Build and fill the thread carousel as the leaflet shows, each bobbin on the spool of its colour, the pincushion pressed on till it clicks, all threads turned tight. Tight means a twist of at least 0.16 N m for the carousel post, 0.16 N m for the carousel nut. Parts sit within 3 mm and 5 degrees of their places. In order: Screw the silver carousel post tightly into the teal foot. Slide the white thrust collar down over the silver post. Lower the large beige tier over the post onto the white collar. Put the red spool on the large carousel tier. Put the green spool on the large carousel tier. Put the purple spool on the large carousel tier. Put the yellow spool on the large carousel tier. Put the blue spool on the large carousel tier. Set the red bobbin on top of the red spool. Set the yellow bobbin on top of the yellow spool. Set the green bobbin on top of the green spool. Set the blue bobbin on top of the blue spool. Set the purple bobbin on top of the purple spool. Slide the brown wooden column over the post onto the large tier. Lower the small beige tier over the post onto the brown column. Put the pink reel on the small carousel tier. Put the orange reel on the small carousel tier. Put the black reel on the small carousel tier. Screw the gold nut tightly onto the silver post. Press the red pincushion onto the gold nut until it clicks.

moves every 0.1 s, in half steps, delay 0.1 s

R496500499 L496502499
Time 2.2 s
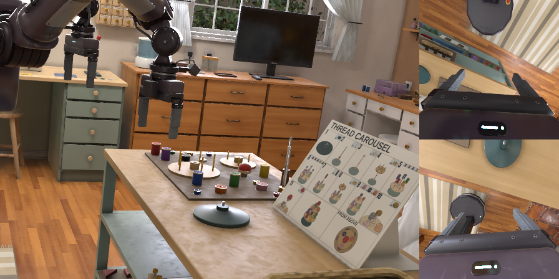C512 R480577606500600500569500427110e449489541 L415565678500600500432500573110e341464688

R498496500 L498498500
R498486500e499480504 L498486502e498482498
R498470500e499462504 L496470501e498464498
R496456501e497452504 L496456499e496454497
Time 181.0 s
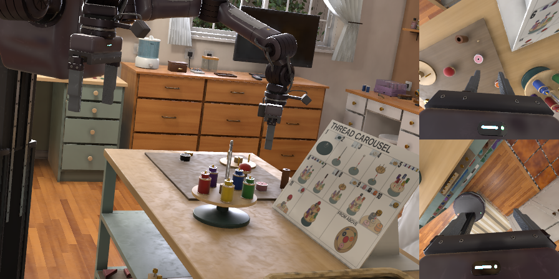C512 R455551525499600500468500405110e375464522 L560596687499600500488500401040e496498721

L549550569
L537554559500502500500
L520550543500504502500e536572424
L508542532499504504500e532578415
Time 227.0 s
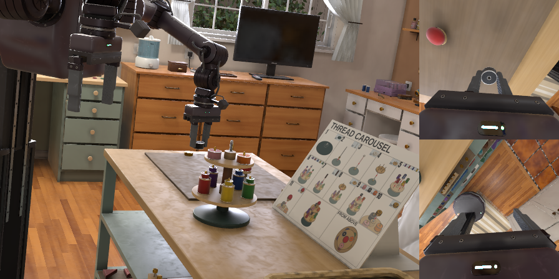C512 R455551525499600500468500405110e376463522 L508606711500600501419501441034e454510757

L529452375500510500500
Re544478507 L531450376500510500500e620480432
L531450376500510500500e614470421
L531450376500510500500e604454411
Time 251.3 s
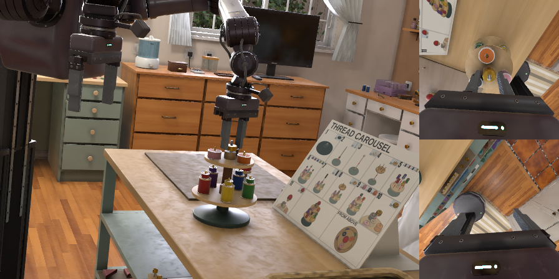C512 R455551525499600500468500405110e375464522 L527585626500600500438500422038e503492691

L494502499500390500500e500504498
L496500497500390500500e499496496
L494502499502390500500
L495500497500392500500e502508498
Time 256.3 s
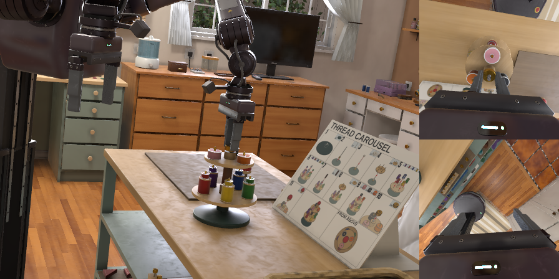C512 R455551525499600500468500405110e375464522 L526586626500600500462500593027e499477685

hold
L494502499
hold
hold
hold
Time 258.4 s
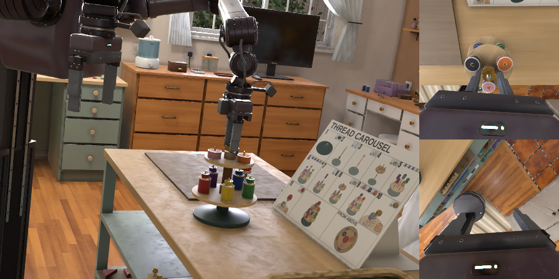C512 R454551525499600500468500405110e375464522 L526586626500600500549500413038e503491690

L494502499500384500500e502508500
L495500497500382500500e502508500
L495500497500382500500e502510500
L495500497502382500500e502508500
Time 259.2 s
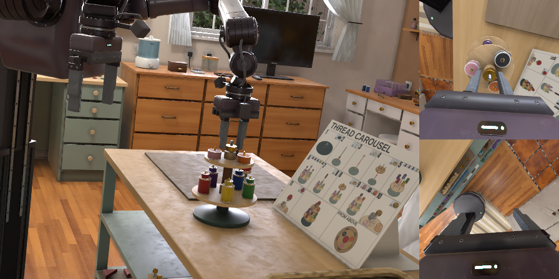C512 R455551525499600500468500405110e376464522 L526586625500600499575500566038e503491691

L494500499500432500500
hold
hold
hold
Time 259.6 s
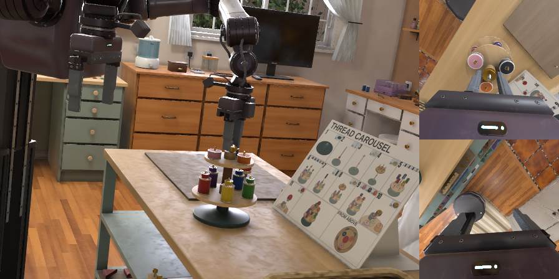C512 R455551525499600500468500405110e375464522 L526586626500600499552501585028e504493692

hold
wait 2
L495502497502544500500e499494494
L495502497500590500500
L495502497500608500500e496482491
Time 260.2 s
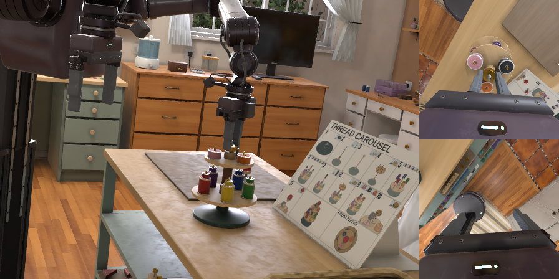C512 R455551525499600500468500405110e375464522 L526586626500600500570501571028e503491691

L495502497500610500500
L495502497500608500500
L495502497500608500500e497484487
L495502497500610500500
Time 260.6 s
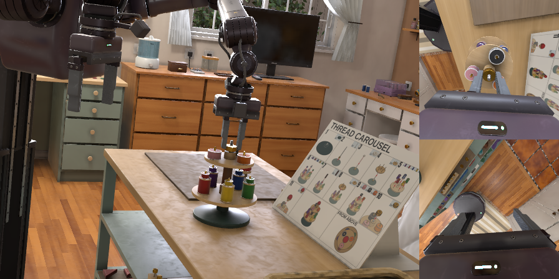C512 R455551525499600500468500405110e376464522 L526586626500600500600500497028e502485689

L495502497500608500500e495482487
L495502497500608500500
L495502497500608500500e501502496
L495502497500608500500e505516503
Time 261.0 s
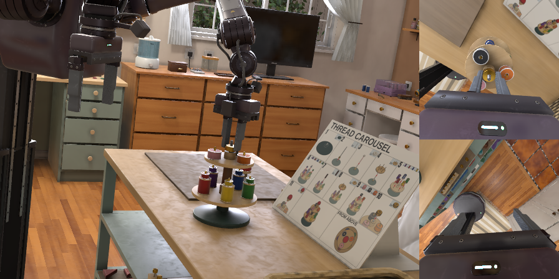C512 R454551525499600500468500405110e376464522 L526586626500600500565500424028e500481686

L496502497500610500500
L495502497500610500500e504510501
L495502497500608500500
L496502497500608502500e505512503
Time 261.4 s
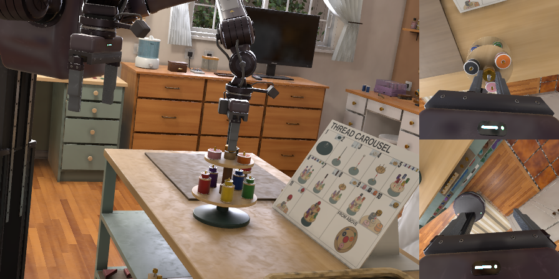C512 R454551525499600500468500405110e375464522 L526586626500600500488500401028e500480686

L495502497500608500500e507518506
L495502497500608500500
L496502497500610502500e504512503
L495502497500608500500e505514505
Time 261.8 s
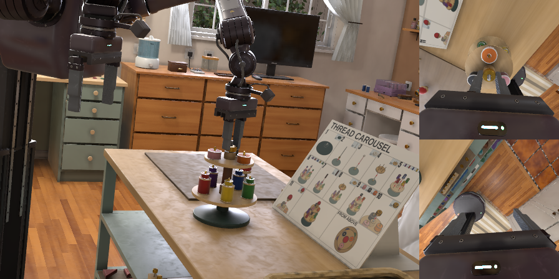C512 R455551525499600500468500405110e375464522 L526586626500600500419500441028e500481686

L495502497500608500500e505514505
L496502497500610502500
L495502497500610502500e504510501
L495502497500608500500e507516506
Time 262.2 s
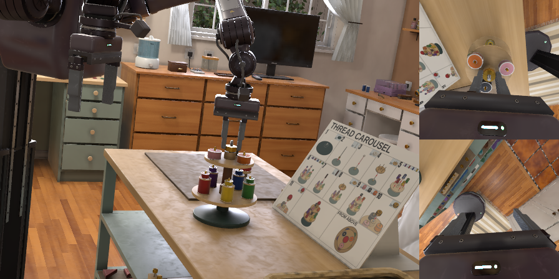C512 R454551525499600500468500405110e375464522 L526586626500600500402500520028e500481686

L495502497500608500500e506514501
L495502497500608500500
L495502497500602500510
L496502497502564500500
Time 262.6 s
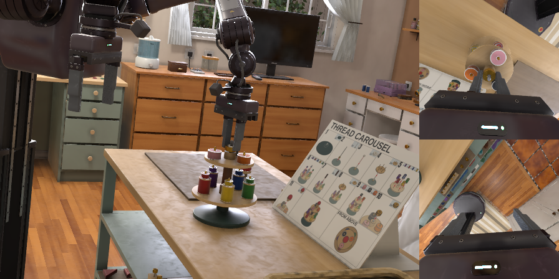C512 R455551525499600500468500405110e376464522 L526586626501600499447501585028e499479686

hold
L495502497500502500500
hold
L496502499
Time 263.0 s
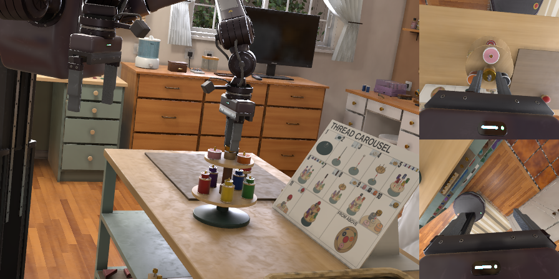C512 R455551525499600500468500405110e376464522 L526586625501600499464501593038e499478685

hold
hold
hold
L494502499500454500500
L494502499500406500500
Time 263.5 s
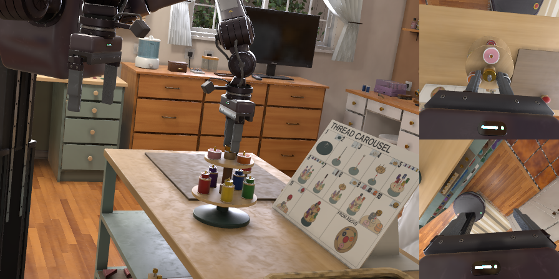C512 R454551525499600500468500405110e375464522 L526586625501600500452501588038e500479686

L496502499500388500500
L496500497500388500500
L495500497500390500500
L494502499500388500500e509530506
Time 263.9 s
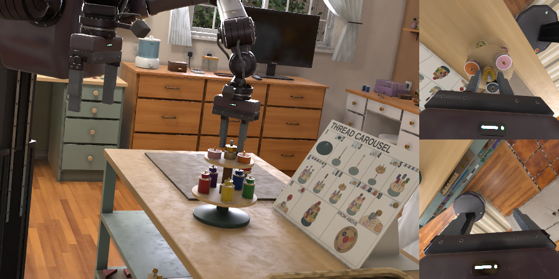C512 R455551525499600500468500405110e375464522 L526586625500600500403500522038e502486689

L494502499500388500500
L495500497500390500500
L496500499502390500500
L496502499502388500500e504518501
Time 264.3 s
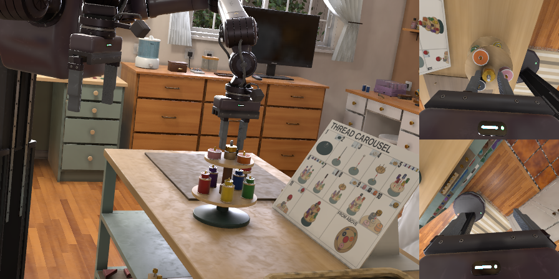C512 R454551525499600500468500405110e375464522 L526586626500600500419500442038e503491691

L495502497500388500500e502508500
L495500497500390498500e500502498
L494500499500390498500e502508500
L494500499500388500500e502508500
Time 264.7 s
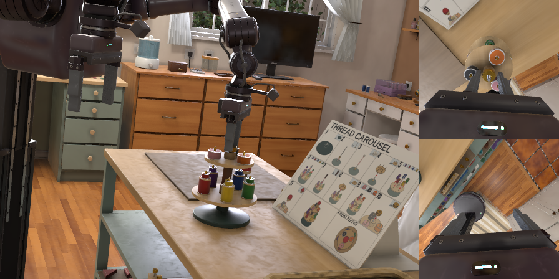C512 R454551525499600500468500405110e375464522 L526586625500600500489500401038e503491691

L494502499500388500500e502508500
L496502497502388500500e502508498
L495502497500390500500e501504496
L495500497500388500500e502508502
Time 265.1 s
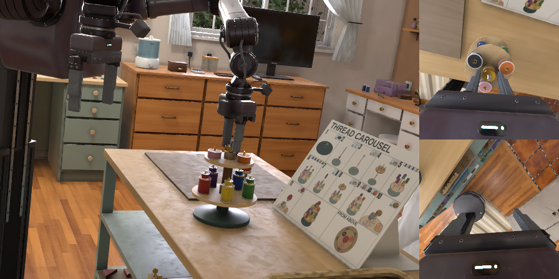C512 R455551525499600500468500405110e375464522 L526586625500600500567500426038e503491690

L494500499500388500500e502508502
L496502499500388500500
L496502499502390500500e501504496
L494502499502388500500
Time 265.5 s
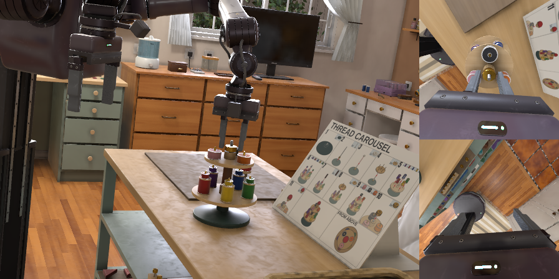C512 R454551525499600500468500405110e375464522 L526586626500600500600500502038e503492691

L495498497500388500500e500500498
L494502499500388500500
L496500499500390500500e502506502
L496502501500396500487e502508502
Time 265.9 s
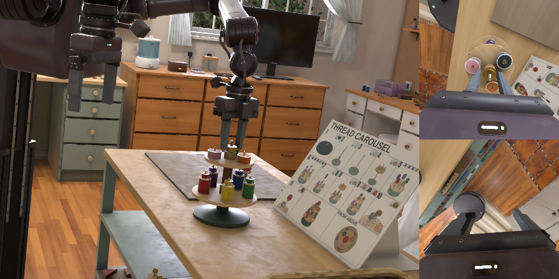C512 R454551525499600500468500405110e375464522 L526586626500600499565501576038e503492691

L496500497500436500500
L494502499500478500500
hold
hold
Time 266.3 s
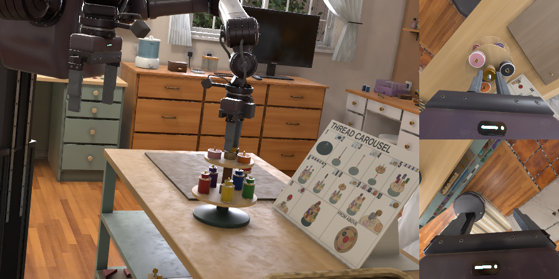C512 R455551525499600500468500405110e375464522 L526586626500600499541501591028e504492692

hold
L495500497502550500495e499494494
L495500497502600500500
L495500497500616500500e495476487
L495500497500616500500
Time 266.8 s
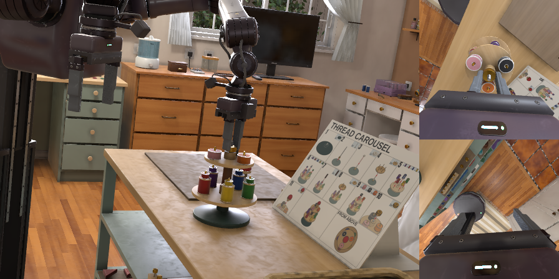C512 R455551525499600500468500405110e375464522 L526586626500600500578500562028e503488690

L495500497500616500500
L494500499500618500500e495480487
L494502499500618500500
L495502497500618500500e499498494
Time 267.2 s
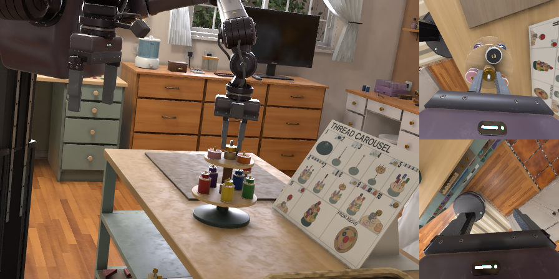C512 R455551525499600500468500405110e376463522 L526586626500600500598500478028e501482687

L495502497500618500500e502508498
L496502499500618500500e502508498
L496502499500616500500e506516501
L496502497500616500500
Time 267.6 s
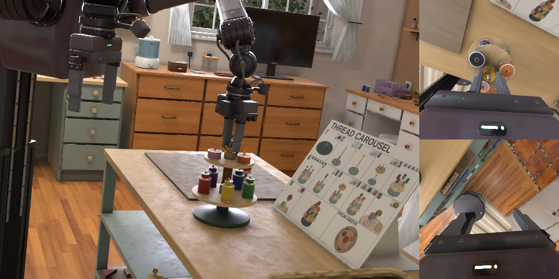C512 R455551525499600500468500405110e375464522 L526586626500600500544500410028e501482687

L496502497500618500500e502506498
L495502497500618500500e505514503
L496502497500618500500
L496502497500618500500e504510501
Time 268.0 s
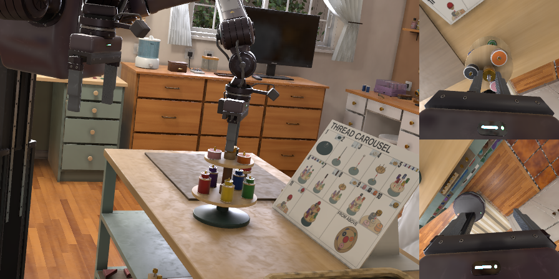C512 R454551525499600500468500405110e376463522 L526586626500600500458500409028e500481686

L495502497500618500500e505516505
L496502497500612500500e505516503
L496502497500586500500
L495502497500560500500
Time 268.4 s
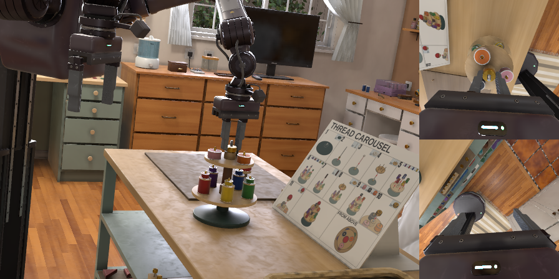C512 R454551525499600500468500405110e376464522 L526586626500600500404500471028e500482687

L495502497500550500500e504510501
L495502497500550500500
L496502499500548500500
L496502501502548500500e502508498
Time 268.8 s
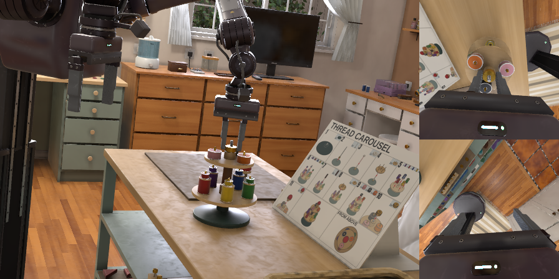C512 R455551525499600500468500405110e376464522 L526586625500600500400500508030e500481686

L496500499502548500500e507520504
L496500497500542500500
L496502499500526500500
hold
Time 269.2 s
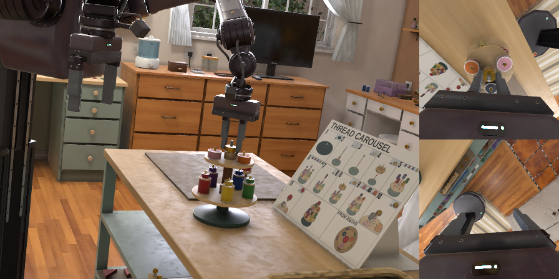C512 R455551525499600500468500405110e376464522 L526586625500600500408500540028e501482687

hold
hold
hold
hold
L496502497500512500490
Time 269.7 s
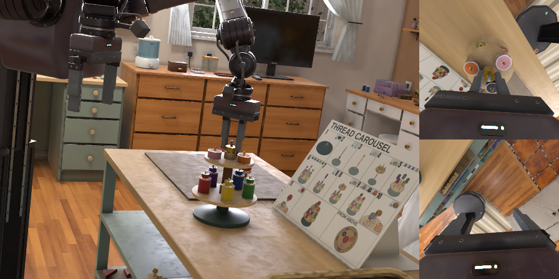C512 R454551525499600500468500405110e376464522 L526586626500600500409500541027e500481687

L496502497500524500500
L496502497500532500500
L495500497500536500500e504512501
L495500497500536500500e507520506
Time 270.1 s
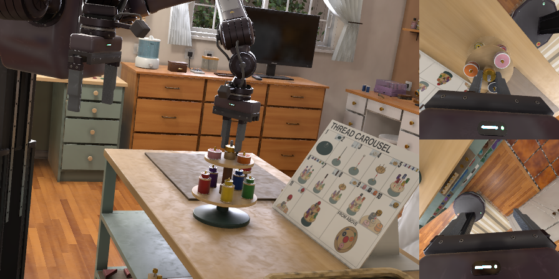C512 R454551525499600500468500405110e376464522 L526586626500600500418500558029e500481687

L496500497500534500500
L496500499500526498500
L495502497500518498500
L495500497500512500500
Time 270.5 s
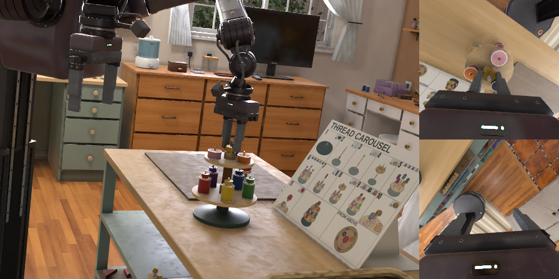C512 R454551525499600500468500405110e375464522 L526586626501600500430501571029e500481687

L495500497500508500500
L495500497500506500500
hold
hold
